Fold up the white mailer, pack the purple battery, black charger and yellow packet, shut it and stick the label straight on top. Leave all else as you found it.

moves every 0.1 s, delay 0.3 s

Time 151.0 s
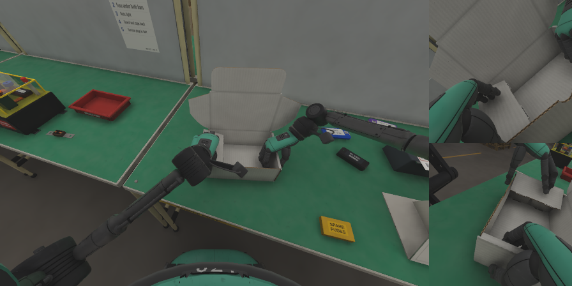C551 R553630324498593465400500505012t519533623i523559624m504560623r488560621l472562609e612557275 L501616327504597523480524405096t516512623i521396625m503399626r487396622l472396602e425603250 E500546

L481477497496519502500t499497501i500502501m501490498r501501499l500502501
L480482499497519501500m502490498
Rt500504498 L479487502498519500500t499495501m503496499
L479492505499519500500t500495501m502500499r500504500l500502501
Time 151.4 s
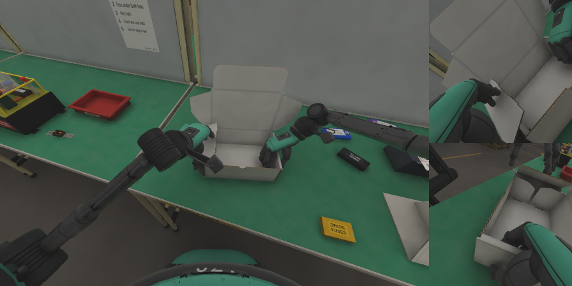C551 R553630324498593463400500506012t518533623i522560624m504560623r488561621l472563609e613557274 L494604324508598519459521411095t516512623i521396625m501408627r487395622l472396602e414597253 E500546

L480495508499519500500t500486503i500505501m501505500r500506500l500504502
Rt500505498 L481497510499518499500t500497500i500504500m500503500r500504500l500501500
L481498511499518499500t500498499i500504499m500504500r500505500l500501501
Rt501506498 L481498510500519499500i500502499l500503502
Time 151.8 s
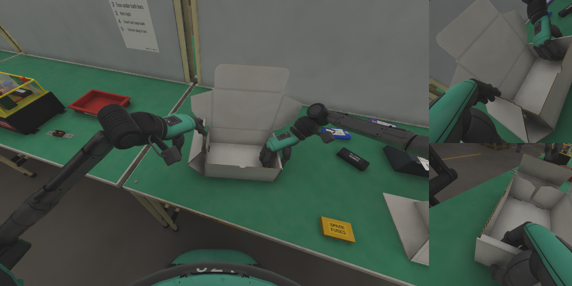C551 R554630324498593463400500506011t517534622i522560624m504560623r488561621l472563609e613557274 L485598324511598515435519426093t515507624i521398625m504400625r487398622l472398604e401588253 E500546

Rt501506498 L482498510500519498500t500499499i500503500m500505500r500505500l501506503
Rt501507498 L483498511500519498500t500498500m500501500r500504500l501506503
L484498511500519499500t500487501i500508501m500504500r500506500l501506502
Rt501508497 L485497511500519499500t500497500i500501500m500502500r500502500l500499500
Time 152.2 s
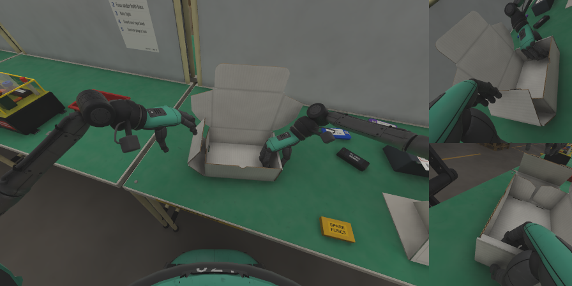C551 R554630324498593463400500506011t517534622i522560624m504560623r488561621l472563609e613557274 L476596327516598511418520446082t515501625i521404625m504405625r487404622l472400605e394581253 E500546

L485497511499519499500t500496500i500503500m500505500r500505500l500503501
R502511498t502509497 L485498510499519499500t500499499i500502499m500505500l499502500
L485498510500518499500t500497500i500506500m500505500r500505500l500506501
L486498510500518499500t500496500i500504500m500505500r500504500l499503500
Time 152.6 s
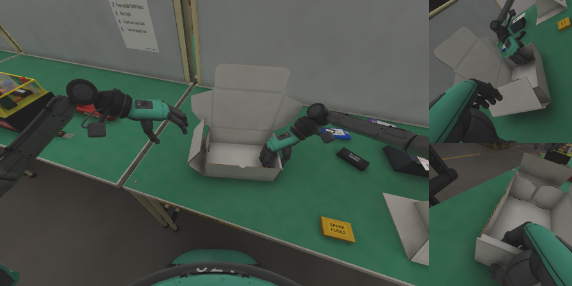C551 R554630324498593463400500506010t517535622i522560624m504560623r488561621l472563609e613557274 L469595331521598507407522471070t515494625i521409626m504408625r487410622l473410609e394578256 E500546

L488498509499517499500t500497500i500505500m500504500l499500499
Rt502508497 L493499507499511500500t500490500i500504500m500502500l499497498
L498500504t501477497i500511499m500506499
Lt500498500i500501500m500501500l499496498
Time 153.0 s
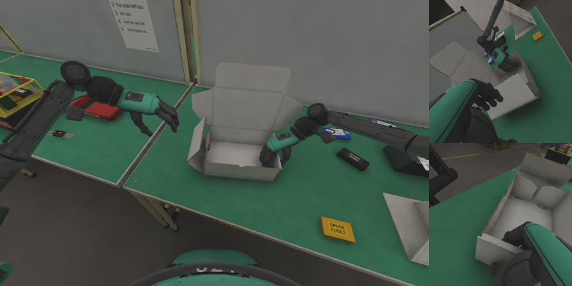C551 R554630324498593463400500506008t518537621i522560624m504560623r488561621l472563609e613557274 L463593334524597501403524497064t515492625i521413626m504414625r488414622l474417611e397577264 E500546

L501501502500500500500t500507500
Ll499497498
Ll499497498
Lm500499500l499497498
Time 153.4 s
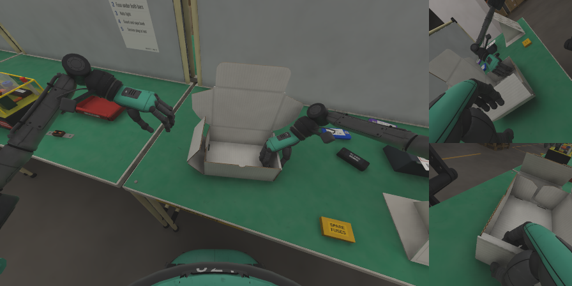C551 R554630324498593463400500506008t518537621i522560624m504560623r488561621l472563609e613557274 L461593335524597499403524507041t516476623i521421625m504419625r488416622l473417611e399576267 E500546

Ll499496498
L503502502499500499500t500503500i500497500m500497500r500498500l499492498
L508503502499500496500m500497500
Rt501508497 L512503502499500493500t500505500i500495500m500495500r500495500l499493498
L514504502499500492500t500504500i500496500
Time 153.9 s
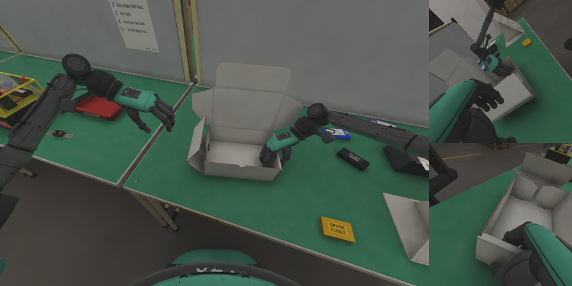C551 R554630324498593463400500506008t518537621i522560624m504560623r488561621l472563609e613557274 L461593335524597499403524507058t515490624i521417626m504417625r488416622l473418611e399576267 E500546

L513504502499500493500t500505500i500496500m500496500r500496500l500497499
L513505502500500493500t500504500i500496500m500496500r500496500l500496499
L514505502500500493500t500505500i500496500m500495500r500496500l500495498
L514505502499500492500t500505500i500495500m500495500r500495500l500496498
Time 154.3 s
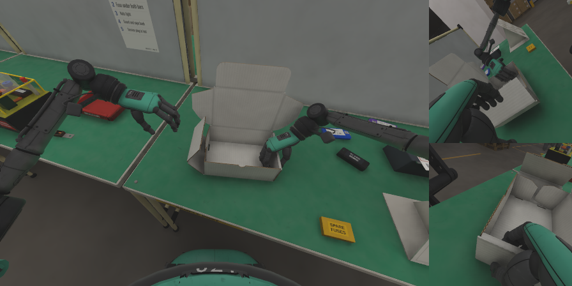C551 R554630324498593463400500506008t518537621i522560624m504560623r488561621l472563609e613557274 L465594335532595498406532507067t515494624i521412626m504412625r488412622l472410609e401579267 E500546

L514505502499501492500t500504500i500496500m500496500r500496500l500495498
L514505502499501493500t500504500i500496500m500496500r500495500l500495498
L515505502499500493500t500504500i500496500m500495500r500495500l499494497
L515506502499500493500t500505500i500495500m500495500r500495500l500495498
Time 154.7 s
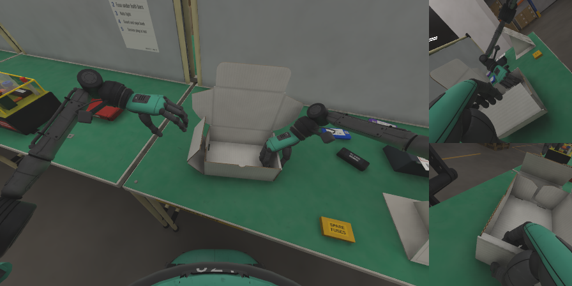C551 R554630324498593463400500506008t518537621i522560624m504560623r488561621l472563609e613557274 L471595335543590497410543506077t515499624i521407626m504407625r487407622l473407608e404582266 E500546

L515506502499500493500t500504500i500496500m500496500r500496500l500496498
L515506502499500493500t500504500i500496500m500496500r500496500l500495498
L515507502499500492500t500504499i500496499m500495500r500496500l500496498
L514509502499500490500t500504499i500496499m500495500r500495500l500497498
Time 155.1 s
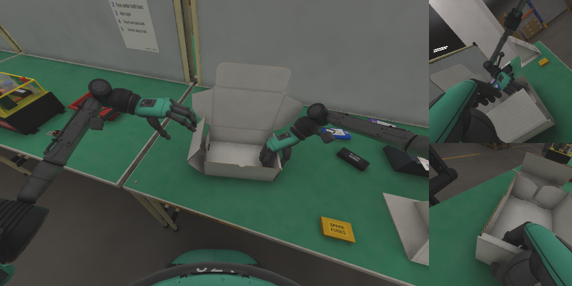C551 R554630324498593463400500506008t518537621i522560624m504560623r488561621l472563609e613557274 L477596335552585496415552507088t515505624i521401626m504401625r487401622l472403606e408586265 E500546

L512515502499500487500r500497500
L508524502499500484500
Rm500499500 L510529502499500484500
Ri500499500 L518531501499500488500
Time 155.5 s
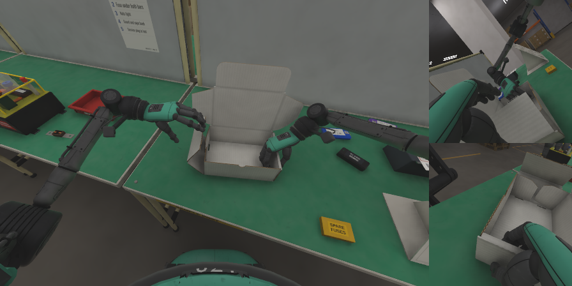C551 R554630324498593463400500506008t518537621i522560624m504560623r488561621l472563609e613557274 L483599335562578495422562506096t515510624i521396625m504396625r487395622l473398603e412590264 E500546

L526521500e516507500
L532502500500500501500e509502503
L527492500500500503500t500497501i500502501m501501500r500502500l499498499
Rt502507497 L516495500500500503500t500484504i500508503m501505501r500506500l499501501
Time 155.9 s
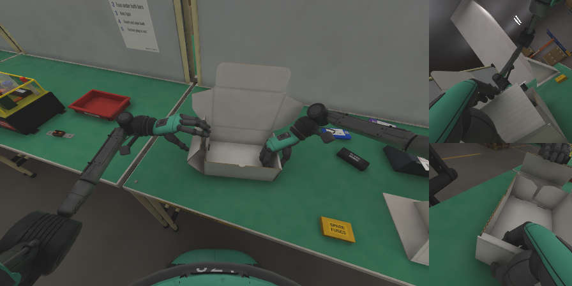C551 R554630324498593463400500506008t518537621i522560624m504560623r488561621l472563609e613557274 L489609334577563494437578505096t515511623i521395624m503395625r487394622l473399604e421596262 E500546

L506501501t500483504
L503503502t500490502i500505501m500504500r500505500l500502501
L502504502500500501500t501499501i500499500r500504500l500502501
L501504502i500497499
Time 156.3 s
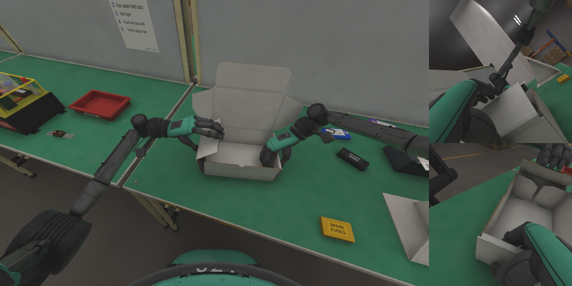C551 R554630324498593463400500506008t518537621i522560624m504560623r488561621l472563609e613557274 L499608334576565494436576505096t515509624i521397625m504396625r487396622l473399604e423597263 E500546

L501503502t501500500i500497499m500501500r500503500l500502501
L501504502499500501500i500499500
Ri501499500 L502504502
L502504502500500502500
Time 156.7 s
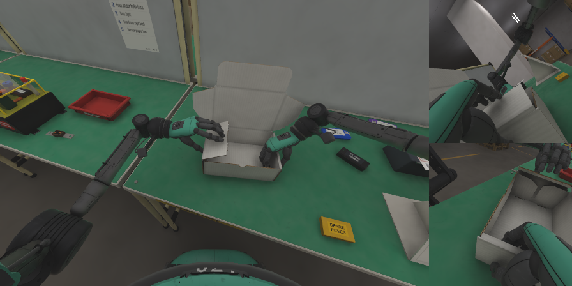C551 R554630324498593463400500506008t518537621i522560624m504560623r488561621l472563609e613557274 L500610334575566495435575506085t515501626i521404627m504400626r487402622l472402606e423597263 E500546

L502504502500500502500
L501503502500500503500
Rt501508497 L502503501500500504500
Ri499500500 L502504501500500505500
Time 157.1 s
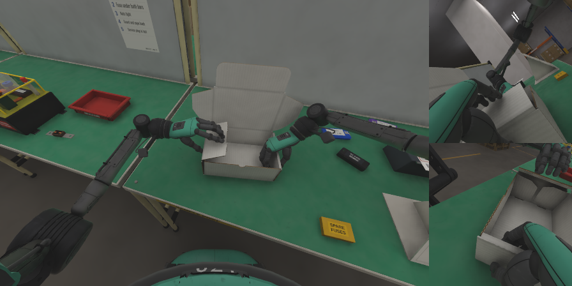C551 R554630324498593463400500506008t518537621i523559624m504560623r488561621l472563609e613557274 L500611334574567494433574506085t515501626i521403627m504401626r487404622l472403606e424597263 E500546

L502504502500500505500
L501504502500500505500
L501503502499500506500t500498501i500501500m500501500
Ri500499500 L501504501498501508500t500496501
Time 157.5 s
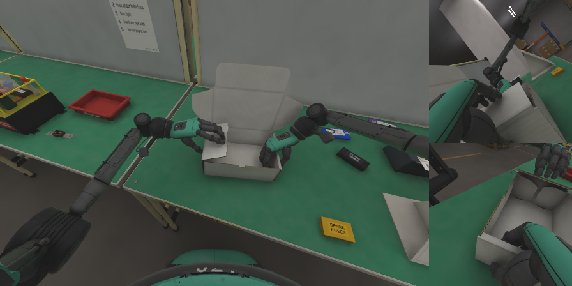C551 R554630324498593463400500506008t518537621i523559624m504560623r488561621l472563609e613557274 L500612333570571495429570506084t515501626i521403627m504401626r487404622l472403606e423596263 E500546

L501504500497503511500t500495501i500502500m500501500
L500504500495505513500t500501500i500497499m499500500
L500504499493505515500
Rt501508498 L500505499492505516500
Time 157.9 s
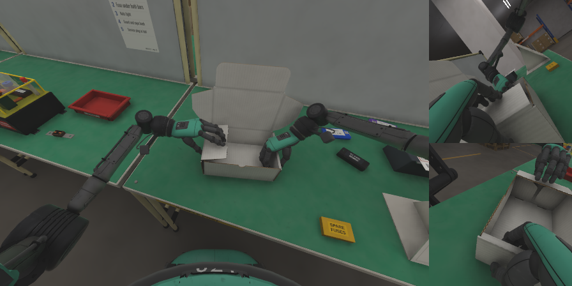C551 R554630324498593463400500506008t518537621i523560624m504560623r488561621l472563609e613557274 L500613333563577493423564506081t515499626i521405627m504401626r487404622l472403606e422595265 E500546

L500506499491505516500t500501500
L501506499491504516500m501500500
Rt501508497 L503508498491504517500
L505510498492503517500
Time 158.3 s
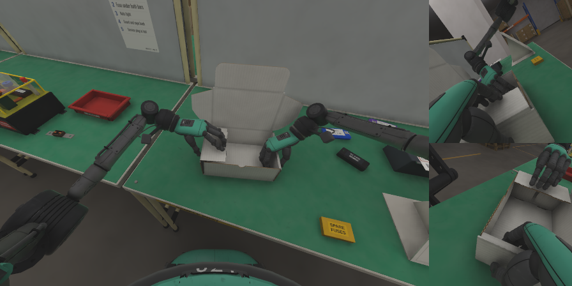C551 R553630324498593463400500506008t518537621i523559625m504560623r488561621l472563609e612557274 L499615332545587482412547507081t515500626i520406628m503401626r487404622l472403606e421590271 E500546

Ri500499499 L506511499492502517500
L507512499493501518500
L507513499493501518500
L507513499493501518500
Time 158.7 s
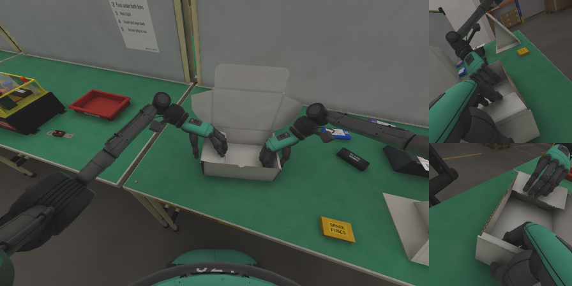C551 R553630324499593463400501505008t518537622i523559625m504560623r488561621l472563609e612557274 L499619330522592469404526508081t515500626i521407628m504401626r487404622l472403606e425585278 E500546

L506513499495500517500
L504512500499499516500
L501510501500500513500t500499500i500497499r500501500
L500506502501500508500t500496500i500498499
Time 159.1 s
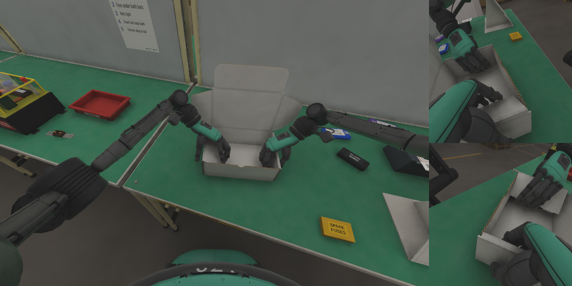C551 R553630324499593463400501505008t518537622i523559624m504560623r488561621l472563609e612557275 L501624328497591458400501508081t515500626i521406628m504401626r487404622l472403606e432581284 E500546

L500504502500500504500t500494501m500501500
L499502501500500501500t500494501i500499500r500501500
L498501501500501497500t500495501i500500499m500502500
Ri500500501 L497501502499501492500t499495501i500501500r500502500
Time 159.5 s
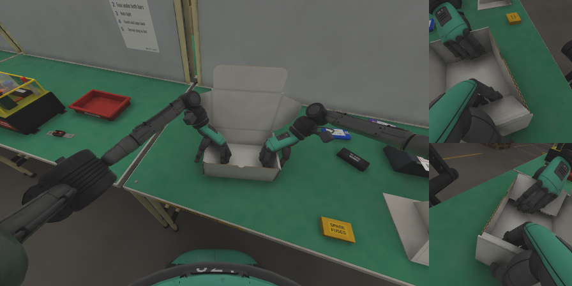C551 R554630324499593463400501505008t518537622i523559624m504559623r488561621l472563609e612557275 L500627328481589458402483507081t515500626i521406628m504401626r487404622l472403606e436579287 E500546

L497500502499500487500t499495500i500504500m500502500l500501500
L495499502498500484500t499495500i500505500m500502500r500502500e487506492
Rt501507497 L494498502498500482500t500493500i500504500r500501500l500499500
L494498502498500481500t501494499i500505500m500502500r500501500l500501501
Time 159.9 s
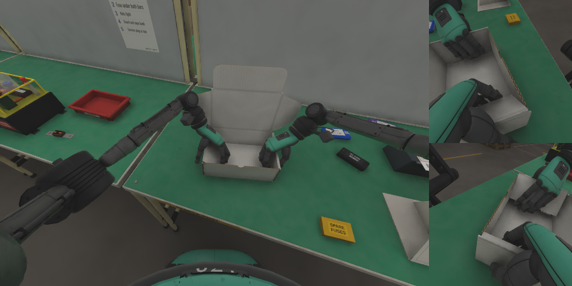C551 R553630324499593463400501505008t518537622i523559624m504559623r488561621l472563609e612557275 L499627328485589458401487508075t516494627i521406627m504403626r487405622l472403606e434580286 E500546

Ri499499499 L494498502498500481500t501493499i500507501m500503500r500502500l500502501
L496498502498500482500t501494499i500506500m500504500r500503500l500498499
L496499502498500486500t500493499i500508500m500506500r501503500l500499500
Lt500492498i500508499m500506499l500505502
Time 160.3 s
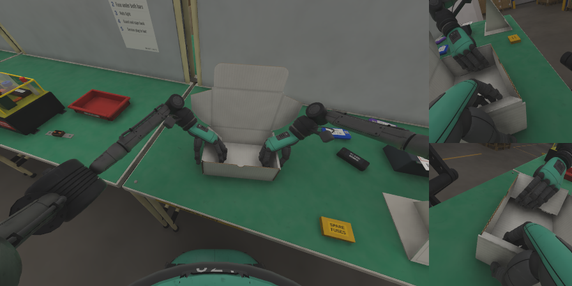C551 R553630324499593463400501505008t518537621i523560625m504560623r488561621l472563609e612557275 L498626328508590456401512508066t515487627i521408627m504404626r487407622l472403606e429583282 E500546

Lt501483494i500517497m500516498r500503500l500499500
Lt501485495i500517497m500515499r500503500l500502501
R501501502500500500500i501498499 Lt501487495i500516497m500514499r500503500l500502501
Lt501485495i500512498m500509499r500503500l500502501
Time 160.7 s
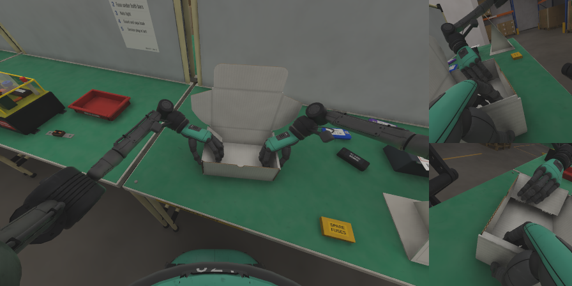C551 R553630324499593463400501505008t518537621i522560624m504560623r488561621l472563609e612557275 L497625328524586454405531508052t516479626i521414627m504410625r488408622l472404607e429585280 E500546

Lt501482495i500511499m500507500r500503500
Rt500505498 Lt500481494i500510499m500506500r500504500l500501501
R500502499 Lt500479493i500511498r500504500
Rt500505498 Lt501478492i500513497m500507499r500504500l500503501
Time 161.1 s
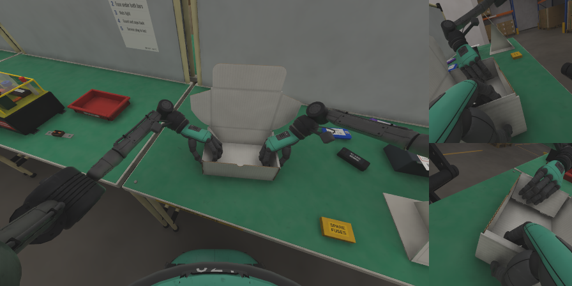C551 R553629324500594466400502504006t519538621i523560624m504560623r488561621l472563609e613556273 L497625327524586454405531508030t517471623i521428624m504425624r488412622l472408608e429585279 E500546

Rt500505498i499499500 Lt501477492i500513497r500504500l500503501
Lt501476491i499514497m500507498r500504500
Rt499505498 L502499500499500498500t501474490m500507498r500504500
L502498499499499496500t501473489i499515496m500508498r500504500
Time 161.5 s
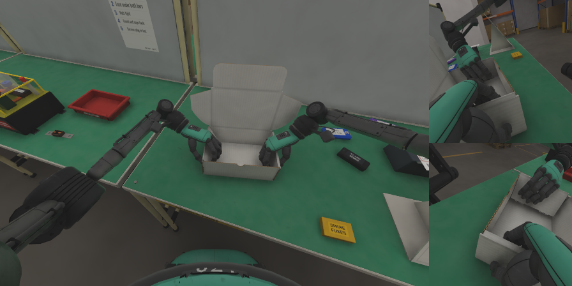C551 R553629324499593464400501505007t519538621i523559624m504560623r488561621l472564609e612557274 L497625327524586454405531508026t517470623i521430625m504428625r488416622l472410609e429585280 E500546

L502498499499499496500t501472489i500515496r500505499
Ri500499500 Lt501471488i500516496m500508498r500505499
Lt501470487i500516495r500505499
Li500517495m501508497
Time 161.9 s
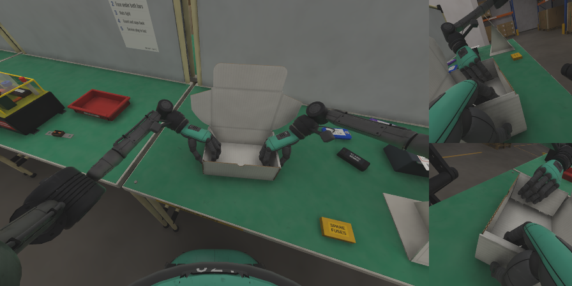C551 R553629324499593464400501505008t519537621i522559624m504560623r488561621l472564609e612557274 L497625327525585454406532508024t517469623i520431625m504430625r488421622l472412610e429586279 E500546

Lt501469486r500503500l500501500
Lt501468485i500517494r500503500
Rt499507498 Lt501467485i499518494m500508497r500503500
Lt501467484r500503500l500501500
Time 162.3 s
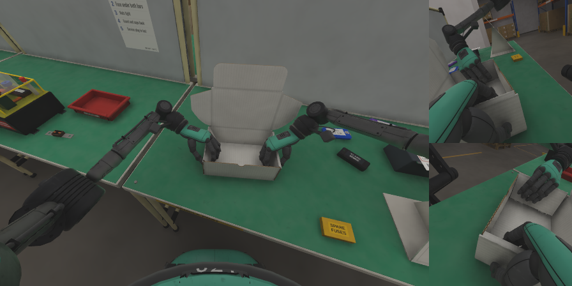C551 R553629324499593464400501505008t519537621i522559624m504560623r488561621l472564609e613557274 L497625327526585454406534508022t517468623i521432625m504431625r488427621l472412610e428586279 E500546

Lt501466484i499518494m500509497r500503500
Ri501499500 Lt501466483i500519494r500503500l500501500
Rt499507498 Lr500503500l500501500
Lr500503500
